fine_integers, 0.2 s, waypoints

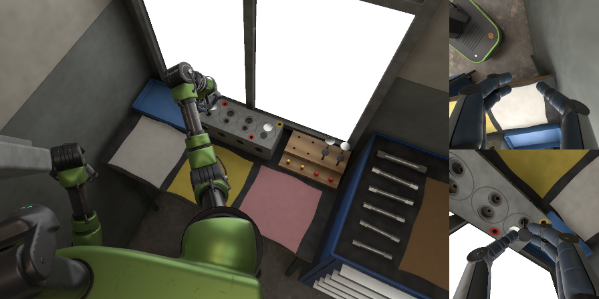R 690 -164 168, 5 3 -100, -28 96 1, 17, tips 0 -18 145, 12 15 146, -12 17 147. L 469 269 164, 0 0 -100, 76 64 0, 40, tips 0 29 146, 12 -28 147, -12 -28 147. Base. Camera -28 -263 1247, 44 4 -90, -6 -100 -7
69038,-16421,16806,-4420,30565,297,1692,0,-1799,14532,1152,1531,14622,-1152,1674,14727,46855,26879,16361,13236,28486,-8,4001,0,2911,14560,1151,-2800,14660,-1152,-2800,14660,0,0,0

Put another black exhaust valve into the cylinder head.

69023,-16446,16129,-4413,30553,297,157,0,-966,14320,1151,1030,14436,-1151,767,14401,46858,26878,16360,13240,28494,3,3985,0,2894,14591,1152,-2778,14691,-1151,-2777,14692,-12,-18,2
